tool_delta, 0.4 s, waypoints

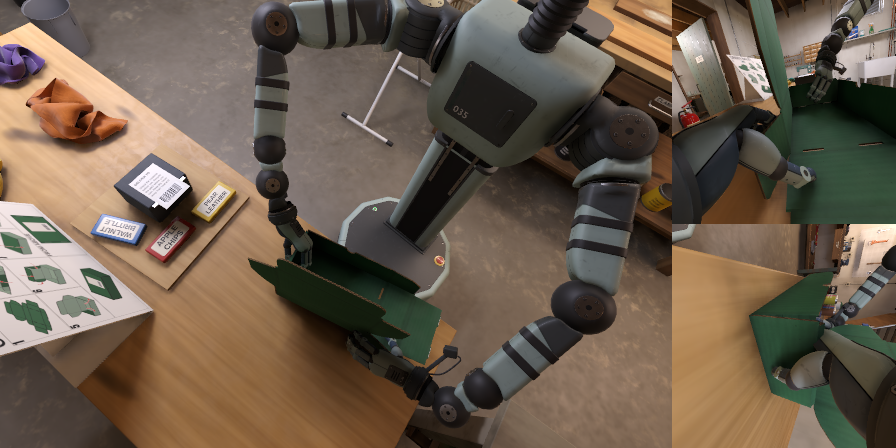R -22 779 279, -26 81 -53, 91 2 -42, 7, tips 11 37 103, 18 56 104, 4 56 103, -11 57 102. L 167 777 111, -24 67 70, 94 35 -2, 75, tips 15 2 104, 17 -81 106, 3 -89 105, -11 -90 102. Base. Camera 805, 10 89 44, 99 -11 0

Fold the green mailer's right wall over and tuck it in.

R515497519497498499493t504520490i499492498m500498500r500500500 L497501505499500501499t490503498i501506501m500500500r500500500 B500500500
